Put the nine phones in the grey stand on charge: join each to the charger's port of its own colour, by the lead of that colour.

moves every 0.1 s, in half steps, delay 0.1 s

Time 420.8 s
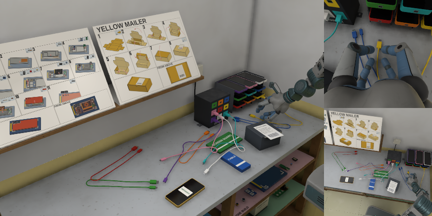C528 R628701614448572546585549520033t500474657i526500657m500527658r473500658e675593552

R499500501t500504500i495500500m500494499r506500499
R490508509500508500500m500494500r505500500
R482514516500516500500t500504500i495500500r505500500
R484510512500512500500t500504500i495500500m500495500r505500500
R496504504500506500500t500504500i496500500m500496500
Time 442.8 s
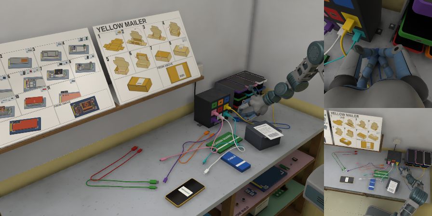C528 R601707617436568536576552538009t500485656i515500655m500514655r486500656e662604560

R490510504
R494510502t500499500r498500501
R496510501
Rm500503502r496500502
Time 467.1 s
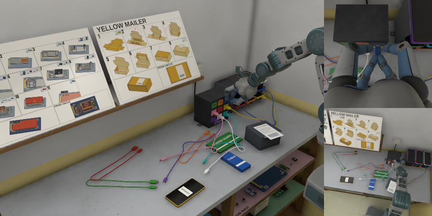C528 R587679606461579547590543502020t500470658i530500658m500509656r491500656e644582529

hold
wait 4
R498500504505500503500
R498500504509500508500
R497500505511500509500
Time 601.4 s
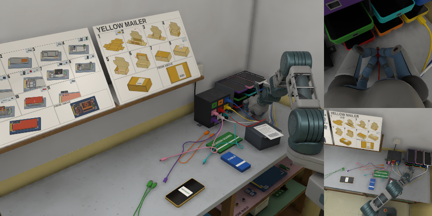C528 R617708631487571570579550464013t500483657i516500657m500515656r485500656e626607538

hold
Rm500503502r497500502
Rm500504502r496500502
Rr495500502
Rm500505503r495500503
Rr494500503
R499508499m500506503
R499510501r493500503
Rm500507503
Rr492500503
Rm500508503
Rm500509504r491500504
hold
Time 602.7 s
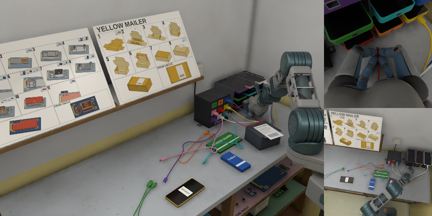C528 R617708631487570570579550464012t500483657i517500657m500515657r485500657e626608539

R499510499m500510504r490500504
hold
Rt500490500i510500500m500489496r511500496
Rm500486495r514500495
hold
Rm501493497r507499497
Rm501494497r506499497
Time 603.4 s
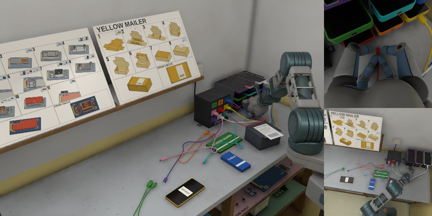C528 R617709631487571570579550464017t500474657i526500657m500510656r490500656e626608539

Rm501494498r505499498
Rm501495498r505499498
Rm501496498r504499498
Rm501497498r503498498
Rm502497499r503498499
hold
hold
Rm500487492r514500492
Rm500486492
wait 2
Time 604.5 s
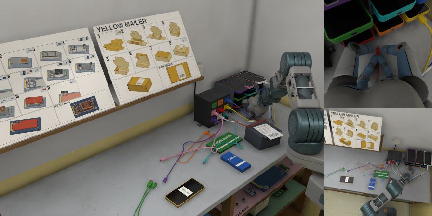C528 R617709631487571570579550464017t500473657i526500657m500510656r490500656e626608539

hold
Rm500487493r513500493
hold
hold
hold
Rm500485490r515500490
Rm500484490r516500490
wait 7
R500500500
R500496500
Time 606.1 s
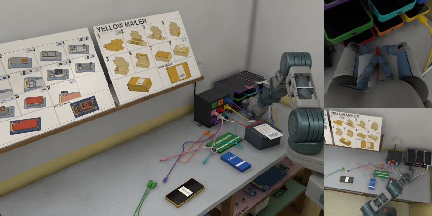C528 R617709631487571570579550464017t500473657i526500657m500510656r490500656e626608539

R499492501
R499488499
R499490499
R500494500
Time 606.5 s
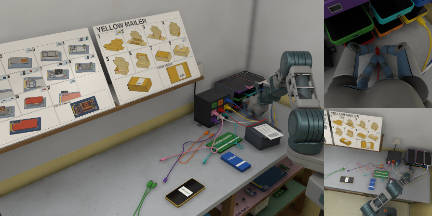C528 R617707631487571569579550464017t500473657i526500657m500510656r490500656e626607538

R500496500
Rm500485490
Rr515500490
hold
hold
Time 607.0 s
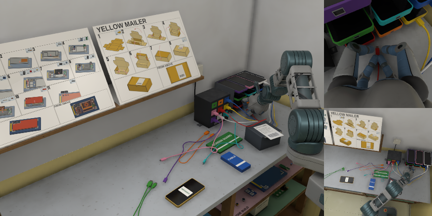C528 R617707631487571569579550464017t500473657i526500657m500510656r490500656e626606538

R502494493500492500500
R504490486499482501500
R507486481497476500500
R504484478497470500500
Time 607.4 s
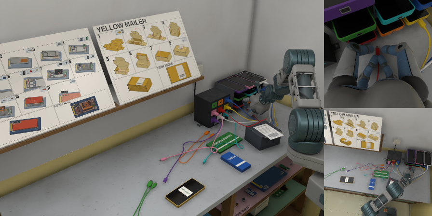C528 R617705629481571568582550470017t500473657i526500657m500510655r490500655e629605537

R500482482499468499500
R499480487500468500500
R499480490499468501500
R499480493499470501500
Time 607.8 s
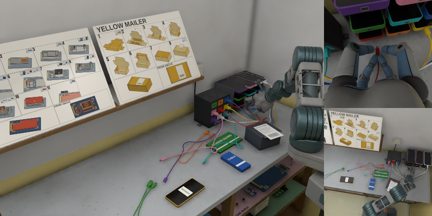C528 R617701625467572561587549489017t500473657i526500657m500510655r490500655e636602537

R498484494500474500500
R496488496500480500500
R497492497499488501500
R499496499499492501500
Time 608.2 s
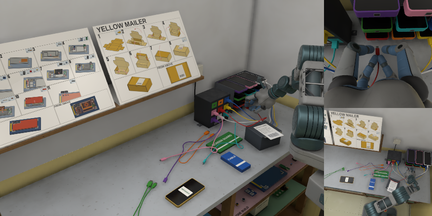C528 R616698624458572554587548504017t500473657i526500657m500510655r490500655e641602538

R500498500
hold
hold
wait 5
R494504508504508502500
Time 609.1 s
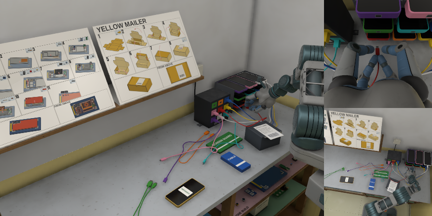C528 R616698624456572553587549506017t500473657i526500657m500510655r490500655e642602539

R486508515505514503500
R483508517503512503500
R485502516503506503500
R491500514
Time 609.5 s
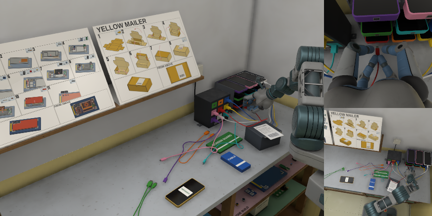C528 R614699626458570558586550501017t500473657i526500657m500510655r490500655e640603539

R494500508503502500500
R497500505
R497500503
hold
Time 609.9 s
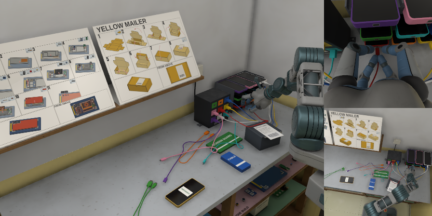C528 R612699628459569559586551500017t500473657i526500657m500510655r490500655e639604540

hold
hold
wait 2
R498498504
R497498505
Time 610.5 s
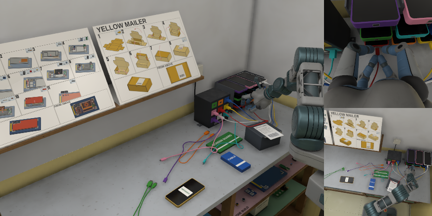C528 R612699628459569559586551500017t500473657i526500657m500510655r490500655e638604540

R496500504
R496500504
hold
hold
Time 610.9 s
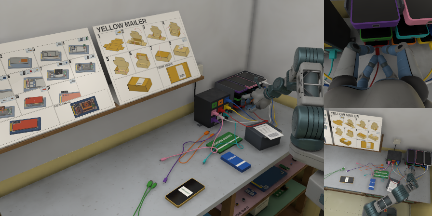C528 R612699629459569559586551500017t500473657i526500657m500510655r490500655e638604540

hold
R496500504
hold
hold
R494498505
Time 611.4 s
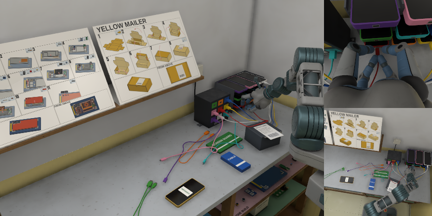C528 R612699629459569559586551500017t500473657i526500657m500510655r490500655e638604540

R493498507
R491500511
R489500512
R489500512
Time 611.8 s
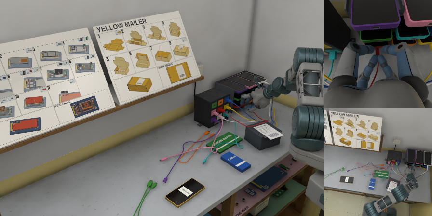C528 R611699629459570559586551500017t500473657i526500657m500509655r490500655e638605541

R489498512
R488500511
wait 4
R493500507t500501500i499500500m500520503r482500503
R496500504m500523503r478500503
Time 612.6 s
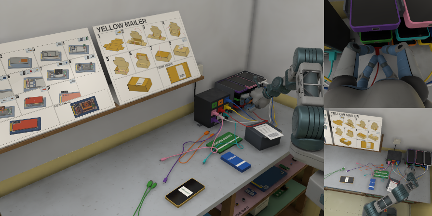C528 R611699630459570559586551500016t500473657i526500657m500509655r490500655e638605541

R497500500m500526503r476500503
R503502495m500510501r487500501
Rm500499500r501500500
R503500497m500494500
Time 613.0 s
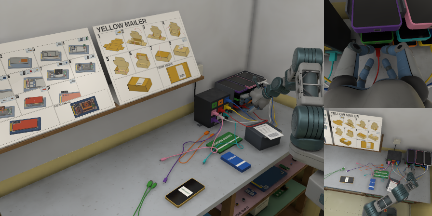C528 R611699630459569559586551500038t500474657i526500657m500532657r468500658e638605541

R502498496r506500500
R505496493
R508492491496500498500
R511486488493500495500
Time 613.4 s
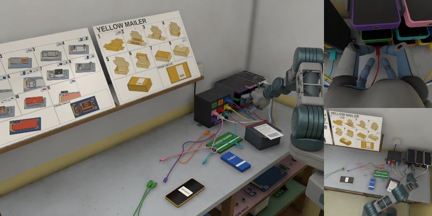C528 R612699629459569559586551500033t500474657i526500657m500526657r474500657e638604540

R518484478
R523488472
R517494480
hold
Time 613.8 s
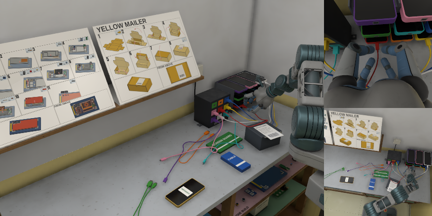C528 R615696625460572557587549499032t500474657i526500657m500526657r474500657e639600537

hold
hold
R507472493
R515444487
